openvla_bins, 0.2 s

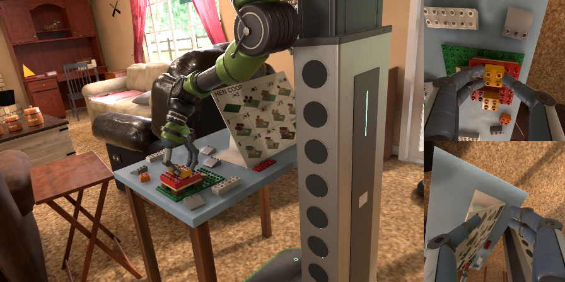R 370 -383 1313, 13 94 33, 93 0 -36, 42, tips 0 -30 145, 12 30 146, -12 29 147. L -87 84 952, 17 92 36, -77 36 -53, 25, tips 0 20 144, 12 -22 146, -12 -22 146. Base. Camera 462, -13 -94 -33

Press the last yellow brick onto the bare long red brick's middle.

128 128 128 128 128 128 86 128 128 128 128 128 128 128 128 128 128 129 128 128 128 128 21 128 129 129 128 128 127 128 128 128 128 128 128
